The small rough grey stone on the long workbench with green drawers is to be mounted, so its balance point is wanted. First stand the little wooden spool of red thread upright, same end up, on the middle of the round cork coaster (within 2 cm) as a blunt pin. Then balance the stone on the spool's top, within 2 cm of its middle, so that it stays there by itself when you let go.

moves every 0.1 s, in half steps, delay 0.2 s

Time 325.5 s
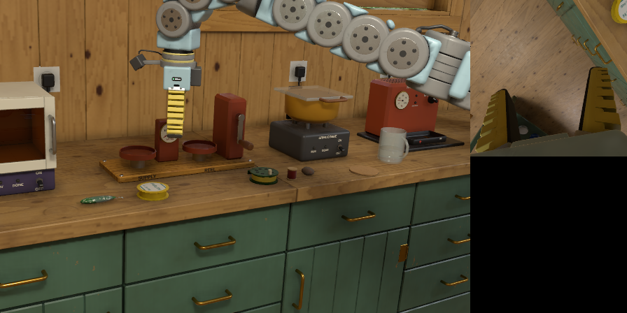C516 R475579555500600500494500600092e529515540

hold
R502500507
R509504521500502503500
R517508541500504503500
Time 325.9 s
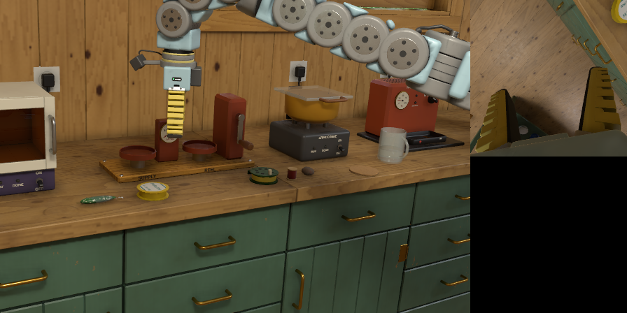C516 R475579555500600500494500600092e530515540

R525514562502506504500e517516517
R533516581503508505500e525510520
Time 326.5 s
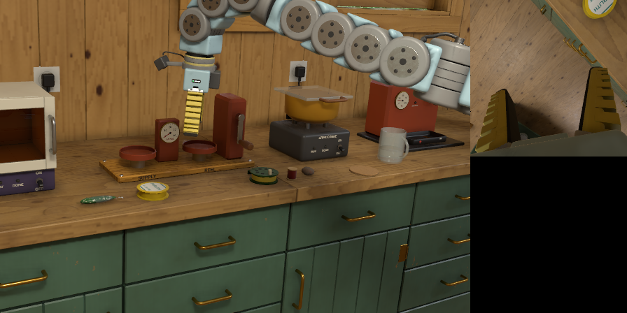C516 R484583579493600501503499600092e537522547

R547518592503512508492
R550518589502512510500
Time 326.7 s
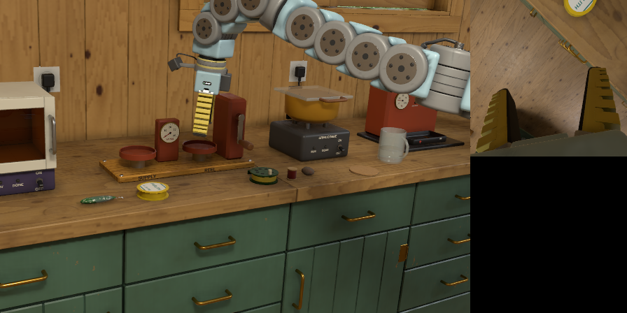C516 R490586589490599502508498600089e541526552

R554520587502512510492
R557520584505512510500
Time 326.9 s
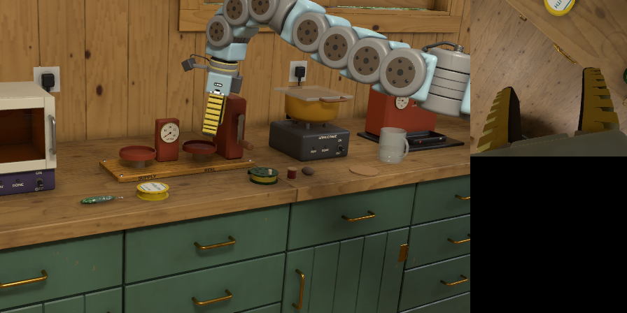C516 R495588599487599503513498599082e545528558

R560520584505514510492
R547516562502510507500
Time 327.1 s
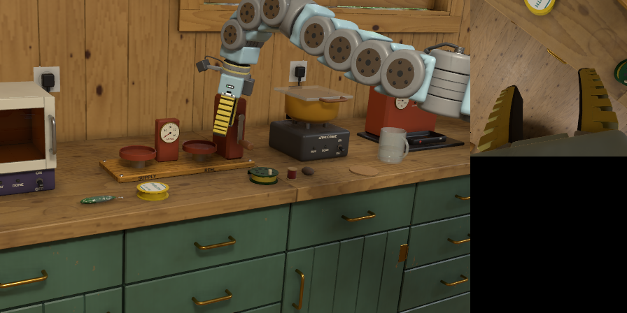C516 R501590608483598505517497598075e550530562

R529508536502506504500
R512504516502504504500
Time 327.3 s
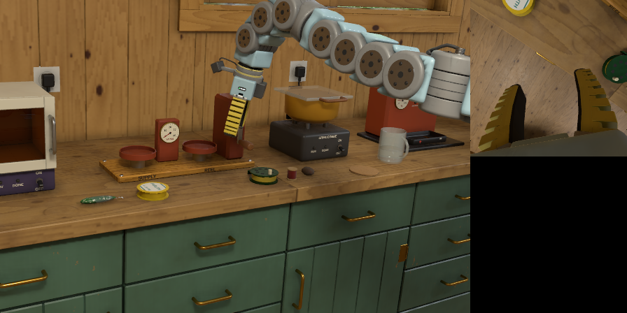C516 R507592616481598507522498598068e555531566

R512504513
R512502516502502501500
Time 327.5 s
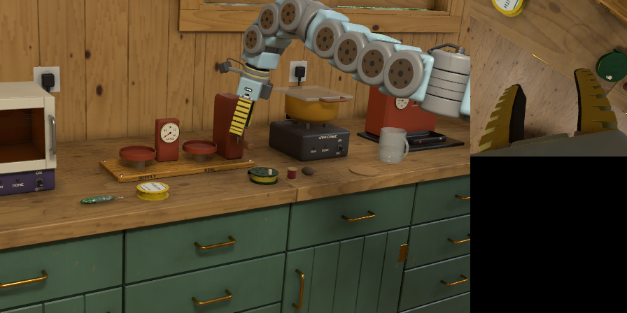C516 R509592618479597507523498597068e556531567

R511502515502504501500
R511502518500506503500
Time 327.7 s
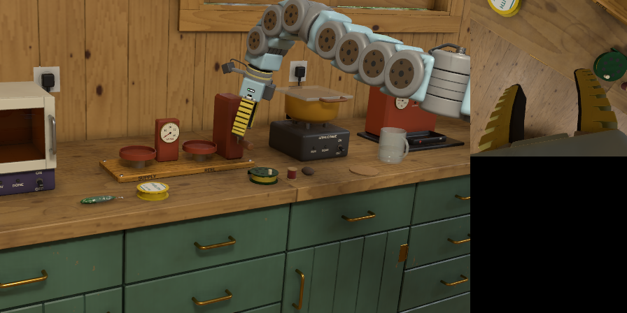C516 R510593620478597508524497597068e557531568

R512504516
R514504512
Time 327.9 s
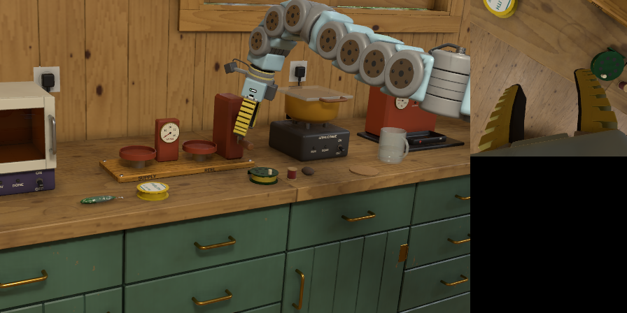C516 R511593621478597509526497597068e558531569

R512506511502500501500
R514504515502502501492e538594541
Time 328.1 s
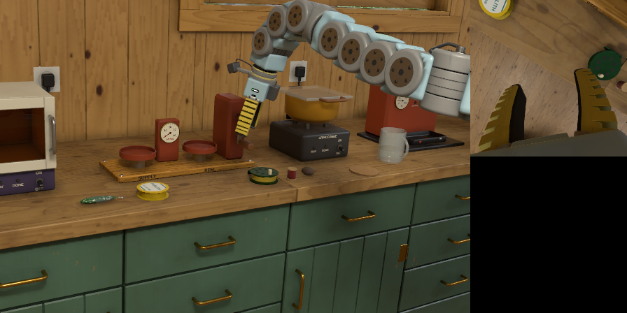C516 R513593623477597508526498596068e559532570

R523506523502504504500e552592556
R530512526499504504500e565580565
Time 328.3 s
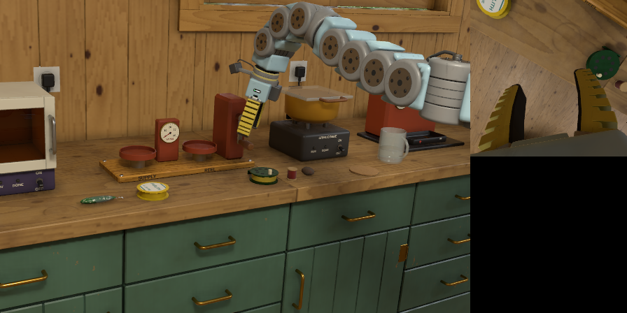C516 R514593625477597510528497596065e561538572

R539518531499504504500e568566568
R542518537500504506493e564548558
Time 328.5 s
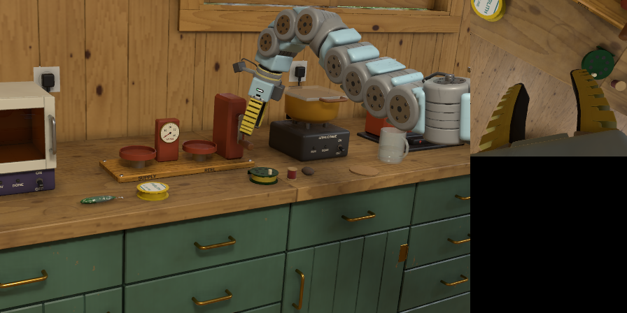C516 R516594627476596511529497596060e567546578

R548514545499506507500e569536558
R561516558501510508491e583538567
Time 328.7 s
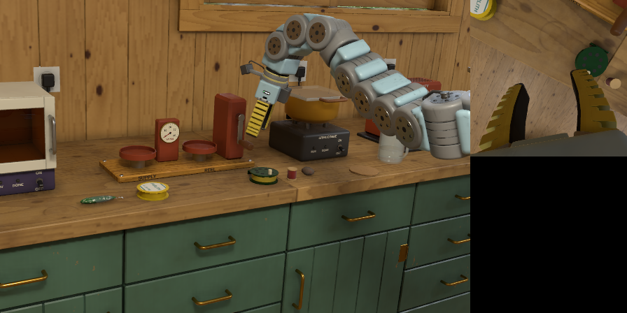C516 R521596631474596512531497595054e574552584

R575520566501512508500e597540568
R575520560499510510500e596536563
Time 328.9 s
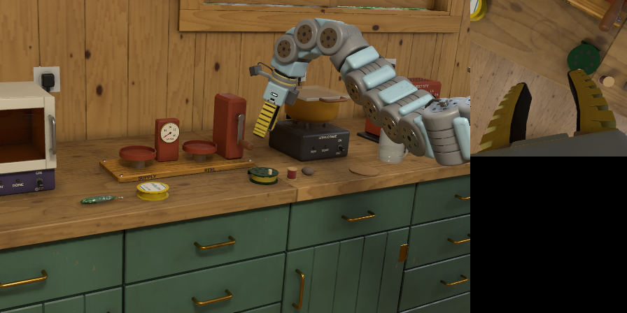C516 R528597638472595513535497594047e583556591

R573520556501510508493e592534553
R573522553501510508500e588534548
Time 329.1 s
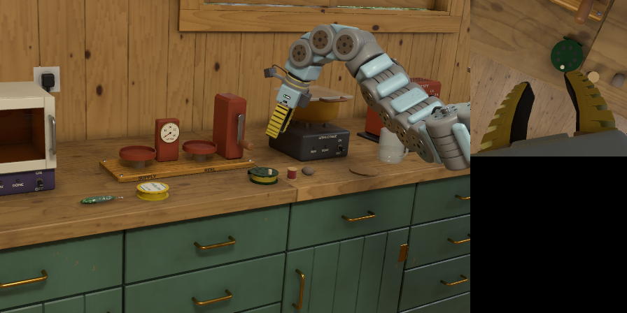C516 R536600644470594515538498592046e593560598

R570528550501508508500e584536541
R558538546501508508500e567540532
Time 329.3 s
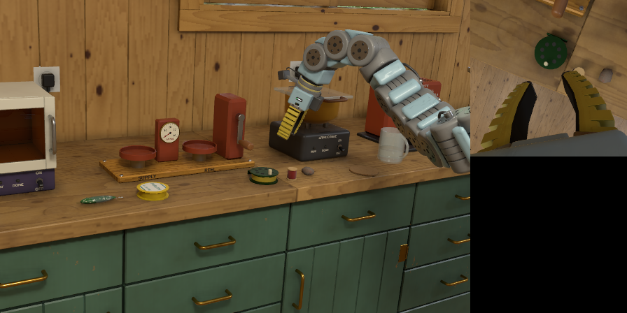C516 R544602650468593517542498591040e603564603

R542544537500506506500e545540521
R526544525
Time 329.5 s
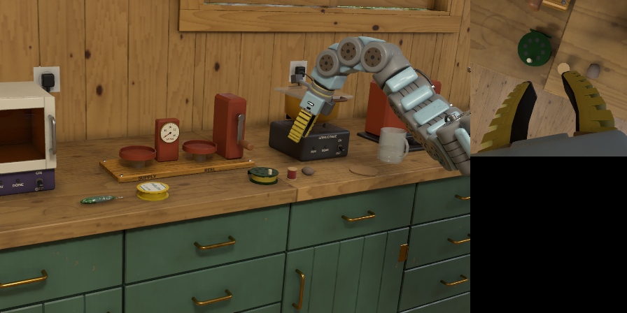C516 R551606655466592518545500589040e611568607

R514542515502500501497
R505532507
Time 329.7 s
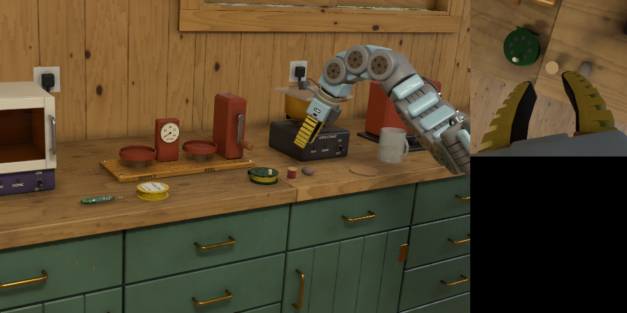C516 R554611658465592518546500589040e613572608

R500522503
hold
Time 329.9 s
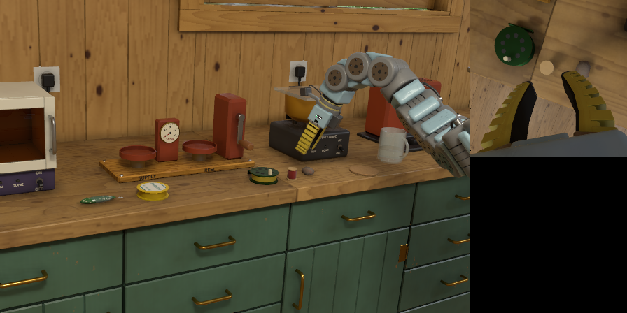C516 R555615659465592518546500589038e614574608

hold
hold
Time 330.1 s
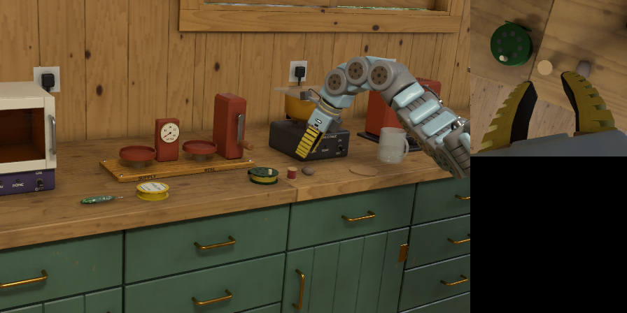C516 R555616659465592518546500589038e614575608

hold
R493514502
R485530505
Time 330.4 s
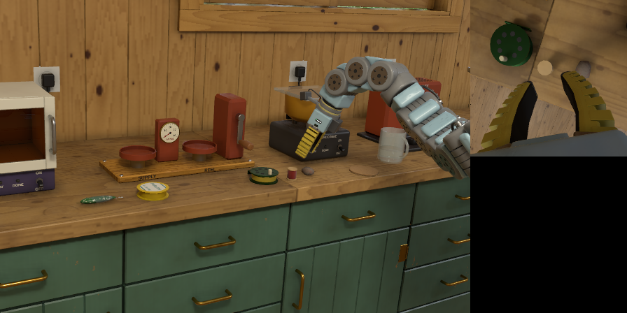C516 R555616659465592519546500589038e614575608

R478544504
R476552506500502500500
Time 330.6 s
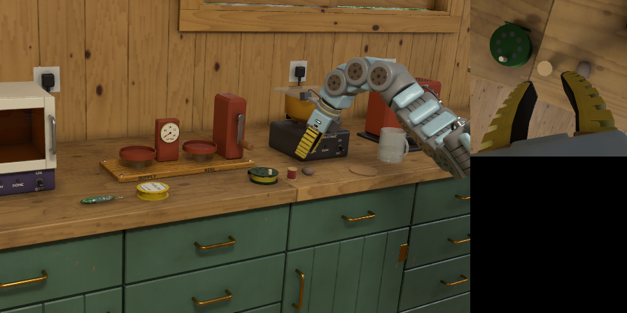C516 R554618660465592519546500589038e612577607

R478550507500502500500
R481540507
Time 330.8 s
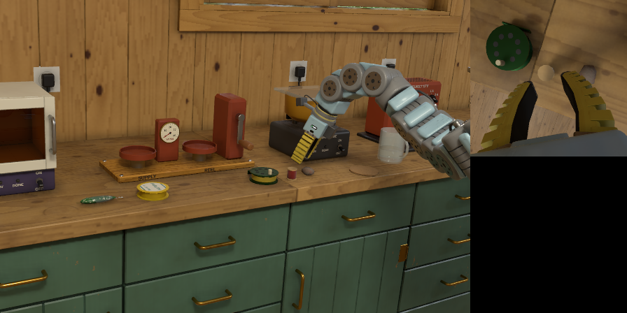C516 R551624660465592518546500589038e609579606

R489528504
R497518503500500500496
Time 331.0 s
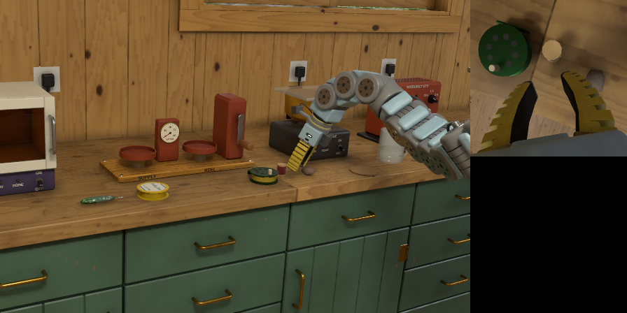C516 R548629661465592518546501589038e606581606

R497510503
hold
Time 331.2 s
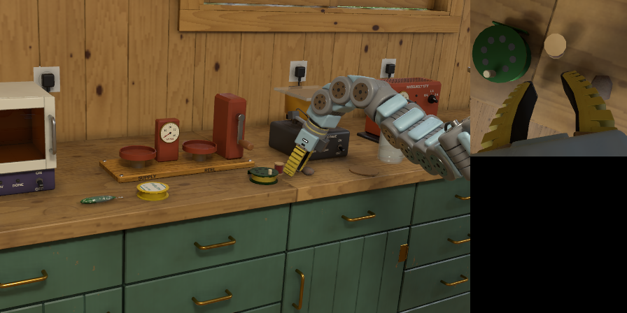C516 R547632662465592518546501589038e605582606

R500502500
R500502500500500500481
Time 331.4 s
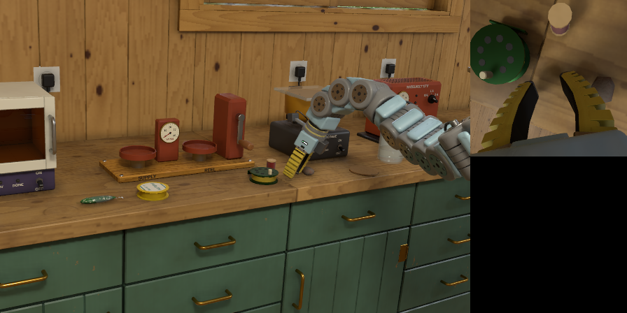C516 R547632662464592518546501589035e604582606

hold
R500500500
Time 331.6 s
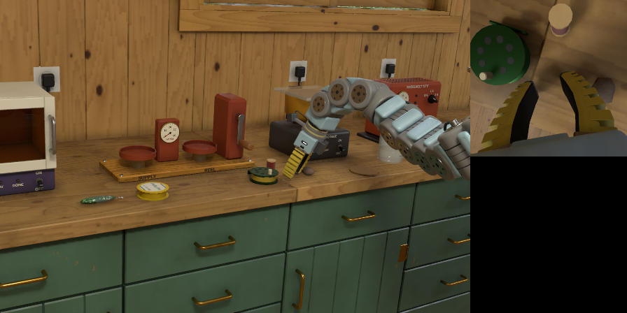C516 R547633662465592518546501589032e604582606

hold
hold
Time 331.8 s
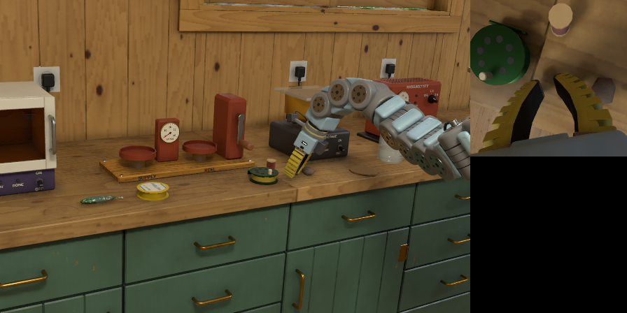C516 R547632662464592518546501589018e604582606

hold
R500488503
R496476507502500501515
